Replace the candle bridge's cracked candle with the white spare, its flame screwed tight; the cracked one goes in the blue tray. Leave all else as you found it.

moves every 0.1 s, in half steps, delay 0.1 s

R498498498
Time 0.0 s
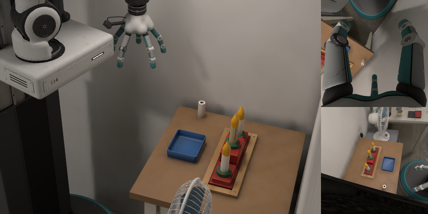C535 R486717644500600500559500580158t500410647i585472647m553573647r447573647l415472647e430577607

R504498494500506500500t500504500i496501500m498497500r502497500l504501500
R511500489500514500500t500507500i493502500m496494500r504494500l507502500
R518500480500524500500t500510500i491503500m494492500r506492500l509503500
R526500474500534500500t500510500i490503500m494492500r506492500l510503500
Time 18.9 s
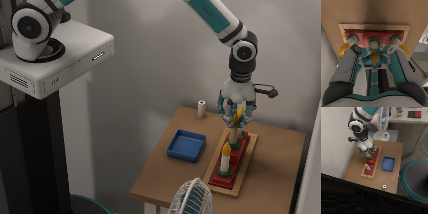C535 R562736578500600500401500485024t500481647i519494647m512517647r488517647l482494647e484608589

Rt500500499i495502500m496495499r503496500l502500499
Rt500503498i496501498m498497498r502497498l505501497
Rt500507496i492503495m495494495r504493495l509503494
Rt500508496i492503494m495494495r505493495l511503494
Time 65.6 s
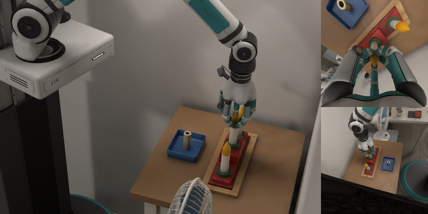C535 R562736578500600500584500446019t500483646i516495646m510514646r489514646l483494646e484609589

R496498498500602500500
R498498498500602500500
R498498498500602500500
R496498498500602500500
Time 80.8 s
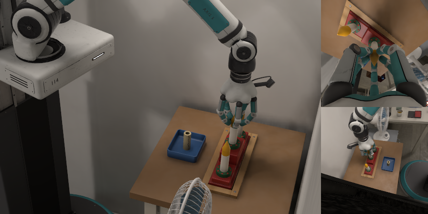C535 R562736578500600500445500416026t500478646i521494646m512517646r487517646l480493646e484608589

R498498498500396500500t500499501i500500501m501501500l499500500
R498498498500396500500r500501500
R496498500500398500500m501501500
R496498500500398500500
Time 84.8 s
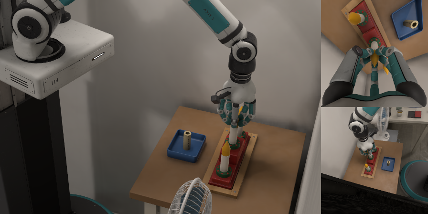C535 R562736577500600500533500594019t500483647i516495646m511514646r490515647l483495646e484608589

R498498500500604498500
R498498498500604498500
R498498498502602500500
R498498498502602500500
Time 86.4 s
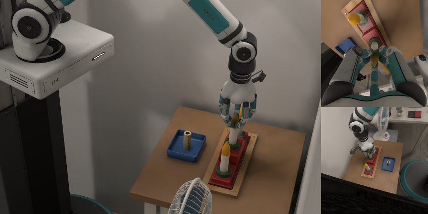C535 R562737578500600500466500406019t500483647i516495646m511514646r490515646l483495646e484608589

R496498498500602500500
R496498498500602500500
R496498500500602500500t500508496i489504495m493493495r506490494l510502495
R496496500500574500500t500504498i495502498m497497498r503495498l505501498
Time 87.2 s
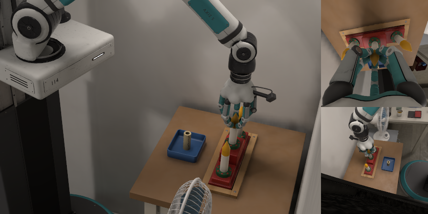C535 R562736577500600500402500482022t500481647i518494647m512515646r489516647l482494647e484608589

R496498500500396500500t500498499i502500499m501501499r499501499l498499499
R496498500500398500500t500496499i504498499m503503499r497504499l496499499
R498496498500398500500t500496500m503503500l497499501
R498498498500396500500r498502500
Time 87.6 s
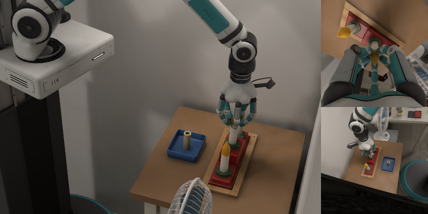C535 R562736578500600500450500414027t500478646i521494646m513517645r488518646l479494645e484608589

R498498500500396498500m500501501
R496498500500396498500r500500501
R496496500500396500500
R498498498500398500500
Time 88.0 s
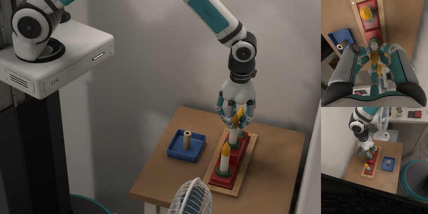C535 R562736578501600500517500401031t500477647i522493646m514519646r486519646l478493647e484608589

R498498498500398500500
R498498500500396500500
R498498500500396500500
R498498500500396500500
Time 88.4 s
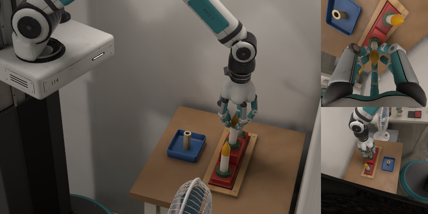C535 R562736577500600500582500443031t500477647i522493646m514519646r486519647l478493647e484608589

R498498500500398500500
R496498500500398500500
R496498498500396500500
R498496498500396500500
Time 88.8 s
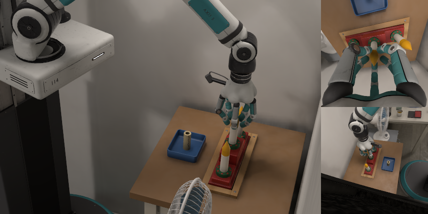C535 R562736578500600500596500528031t500477647i522493646m514519646r486519647l478493647e484608589

R498496500500396500500
R496498500500396498500
R496498500500398498500
R498498498498398500500
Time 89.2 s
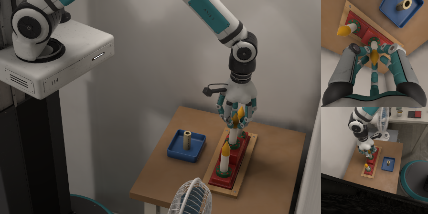C535 R562736578500600500555500583031t500477647i522493646m514519646r486519647l478493647e484608589

R498498500498396500500
R496498500500396500500
R496496500500396500500
R498498498500398500500
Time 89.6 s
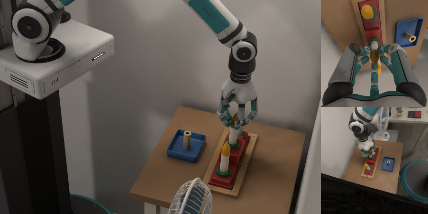C535 R562736578500600500479500598031t500477647i522493646m514519646r486519647l478493647e484608589

R498498500500398500500t500504500i498501501m499498501r502497500l503501500
R498498500500396500500t500506500i495502501m497496501r503495500l505501500
R496496500500412500500i496501500m497496500l505501500
R496498500500454500500t500506500i494502500m496495500r503495500l505501500
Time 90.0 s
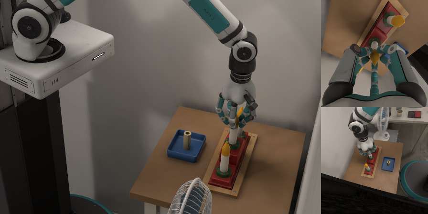C535 R562736578500600500416500554027t500480647i521493647m513518647r487517647l480494647e484609589

Rt500502499i498501499m498498499r501498499l502501499
Rt500505497i494502497m496494497r504495497l506502497
Rt500508495i489503494m494490494r507491494l510504494
Rt500507496i492502495m495492495r506493495l508503495
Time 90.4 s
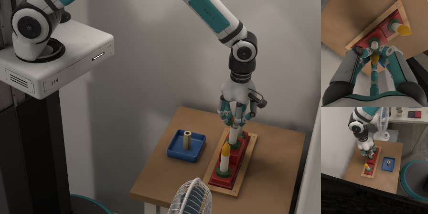C535 R562736578500600500407500536021t500482647i518494647m511515647r489515647l483494647e484608589

R498496498502502498500i492502496l507503496
R498498498502534498500r505494496
R498498500500578500500
R498498500500598500500
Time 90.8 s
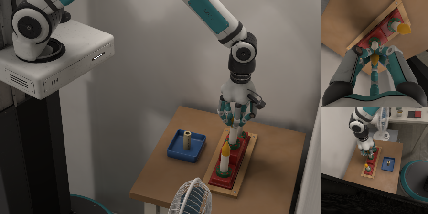C535 R562737578500600500411500546019t500482647i517494646m511514647r490514646l483495646e484608589

R498498500500602500500t500508496i491504495m493492494r505492495l509502495
R496498498500604500500t500509496i490504495m492491494r505491495l510503495
R496498500500604500500t500509495i489504494r505490494l511503494
R496498500500604500500
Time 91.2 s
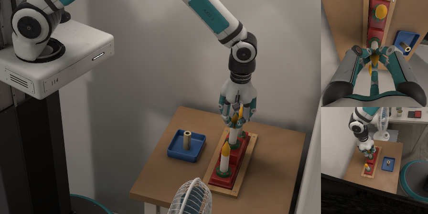C535 R562737577500600500468500595019t500482647i517494646m511514646r490514646l483495646e484608589

R498498500500604500500
R498498500500604500500
R498498500500602500500
R496498500500602500500
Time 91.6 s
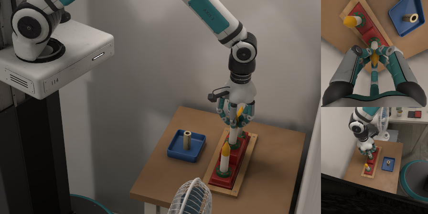C535 R562737577500600500546500589019t500482646i517494646m511514646r490514646l483495646e484609589

R496498500500604500500
R498498500500604500500
R498498500502604500500
R498498500502604498500
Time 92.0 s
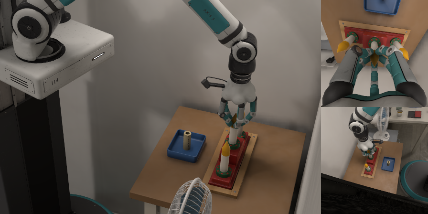C535 R562737577500600500595500530019t500482646i517494646m510514646r490514646l483495646e484609589

R498498500500604500500
R498498500500602500500
R498498500500602500500
R498498500500594500500
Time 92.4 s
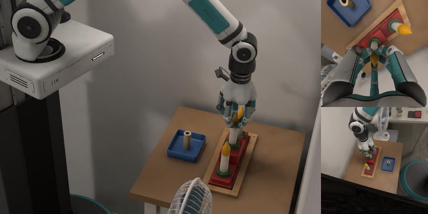C535 R562737577500600500588500453019t500482646i517494646m510514646r490514646l483495646e484609589

R498498500500580500500
R498498500500574500500
R498498500500572498500i490505495m493491494l511502495
R498498500500572498500
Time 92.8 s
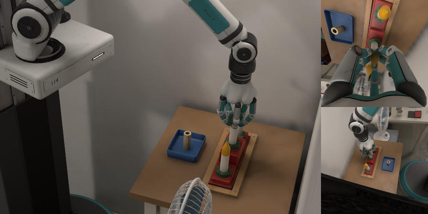C535 R562737577500600500542500409019t500483646i517494646m511514646r490514646l483495646e484609589

R496498500500572500500
R498498500502574500500
R498500500502574500500t500508496i491505495m492492494r504491495l510500495
R498498498500572500500i490506494m491492493r504489494l511500494
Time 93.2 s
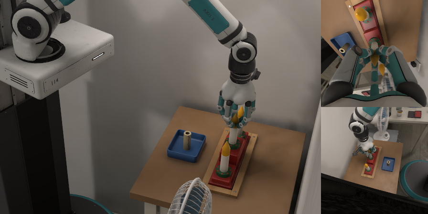C535 R562737578500600500488500401019t500483646i517494646m511514646r490515646l483496646e484609589

R498498498500572500500m490492494l512499494
R498498500500574500500m490493494
R496498500500574500500t500509496i492508495m489494494r503488495l512497495
R496498500500574500500i492510495m488495494r502488494l513495494
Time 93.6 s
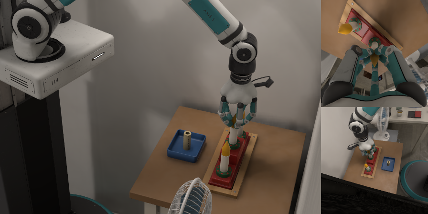C535 R562737578500600500432500427019t500483646i515491646m513512646r491515646l483497646e484609589

R496498498500572500500
R496498498500548500500i493509495m487495494r501486494l512500494
Rl511503494
R496498500500504500500i494505496m487496495l511507494
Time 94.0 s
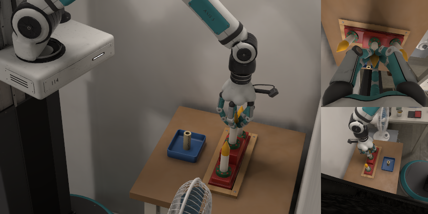C535 R562737577500600500408500461019t500484646i515496645m512512646r491517646l485490646e484609588

hold
Rt500506497i495503497m490496496r504489494l509506495
Rt500502499i498501499m496499498r501495498l504502498
Rt500499500i501500500m500500499r501500500l500499500
Rm501500500r500501500l500499500
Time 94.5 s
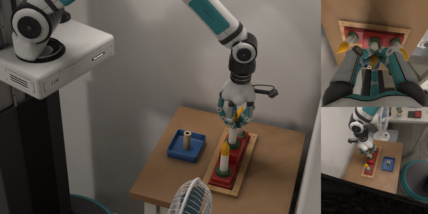C535 R562737577500600500408500461019t500484646i515496645m512512646r489516647l484492646e484609588

Rt500499500i501500500m500501500l500499500
Rt500499500i501500500m500501500r499500500l499500500
Rt500498500i502500500m500503500r498501500l498500500
Rt500493500i506498500m503506500r496504500l493499500
Rt500490499i510496500m503508500r496505499l492500500
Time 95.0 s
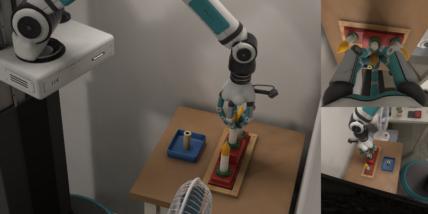C535 R562737577500600500408500461024t500481647i518495646m514514646r488517647l482490647e484609588

R498496500l494501500
Rt500497500i504498501m501504501
hold
Rl499501500
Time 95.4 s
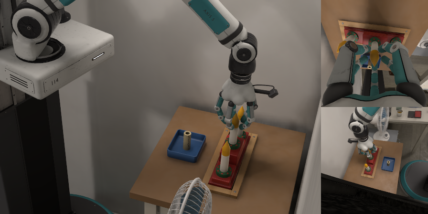C535 R562737578500600500408500461039t500473646i526492647m516522647r484522646l475491647e484609589

Ri499500500
R496496500t500499500i501499500m500501500r499501500l498500500
R496480500t500495500i504498500m502504500r497504500l495498500
R498460498500500498500t500499500i501499500m500501500r499501500l498499500
R496442498498500494500t500497500i503499500m502503500r497503500l496499500
R494430500497500490500t500495500i505498500m504505500r496504500l494498500
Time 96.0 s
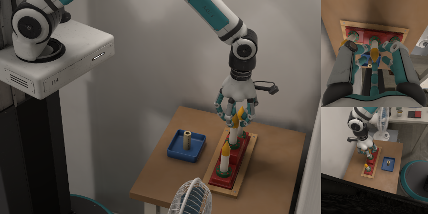C535 R562731577501600500408501461044t500470646i528491647m517524647r483524646l472491647e480604589

R486432503499500482500t500491500i509497500m506508500r494507500l491497500
R480440502496500472500t500489500i511497500m507509500r494509500l489497500
R474454502495500468500t500489500i512497500m507510500r493510500l489497500
R470468504495500466500t500490500i510497500m506508500r494509500l490497500
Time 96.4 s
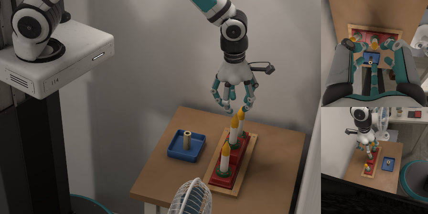C535 R560717578518598497409515461063t500460647i537488647m523532647r477532646l462488647e467592591

R468474505495500466500t500494500
R468474505495500468500m502503500r498503500
R468476503495500468500
R468476503495500466500
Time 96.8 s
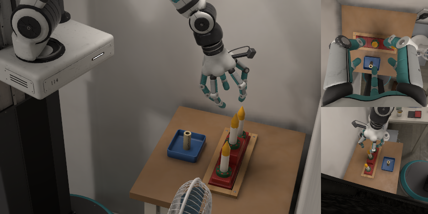C535 R554712579542591494416536460079t500452647i545485647m528538647r472539646l454485647e453584593

R468476503495500466500
R468476505495500466500
R470476504495500468500
R472478502496500472500
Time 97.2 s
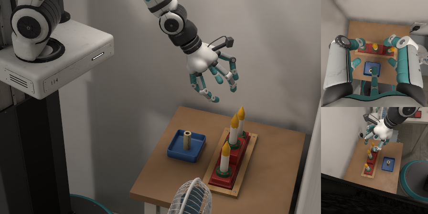C535 R549707580561579491426553459080t500452647i546485647m528539647r472539646l454485647e444581595

R478484502498500480500
R486490499499500486500
R492496499
hold
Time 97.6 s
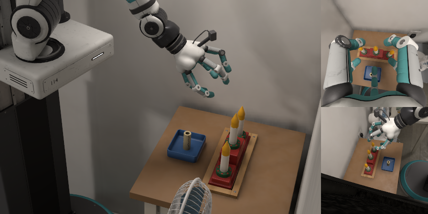C535 R545703580573567489435564458080t500452647i546485647m528539647r472539646l454485647e439579595

R498498500
hold
hold
hold
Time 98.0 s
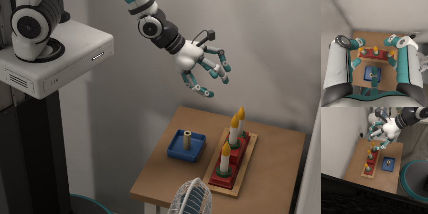C535 R545703580573567489436564458080t500452647i546485647m528539647r472539646l454485647e439579595

hold
hold
hold
hold
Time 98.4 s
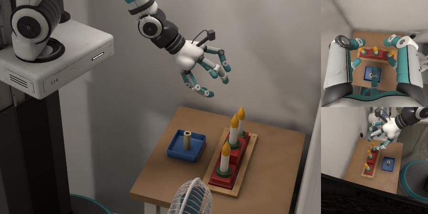C535 R545703580573567489436564458080t500452647i546485647m528539647r472539646l454485647e439579595

done
